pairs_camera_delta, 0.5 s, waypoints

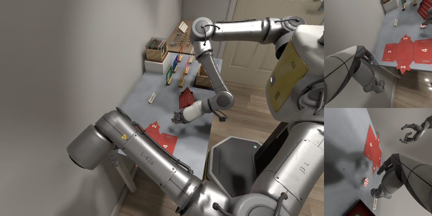R 83 41 800, -45 4 89, -79 44 -42, 32, tips 13 17 134, 17 84 136, 6 47 79, -11 44 71. L -166 166 579, 7 73 68, 35 62 -70, 32, tips 14 -17 130, 17 -84 130, 7 -47 79, -11 -43 71. Base. Camera 678, -4 -67 -74

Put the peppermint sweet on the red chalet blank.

R: position x=+0 y=+0 z=+0 rotation rx=-0.1 ry=+0.0 rz=+0.0 grip=+7 thumb thumb_x=-1 thumb_y=-5 thumb_z=+0 index index_x=+0 index_y=+5 index_z=+0 middle middle_x=+0 middle_y=+0 middle_z=+1 ring ring_x=+0 ring_y=+0 ring_z=+1 | L: position x=+1 y=+0 z=-1 rotation rx=+0.0 ry=+0.0 rz=-0.2 grip=+7 thumb thumb_x=-1 thumb_y=+5 thumb_z=-2 index index_x=-1 index_y=-5 index_z=-1 middle middle_x=+0 middle_y=+0 middle_z=+1 ring ring_x=+0 ring_y=+0 ring_z=+1 | base forward=+0 left=+0 turn_left=+0.0
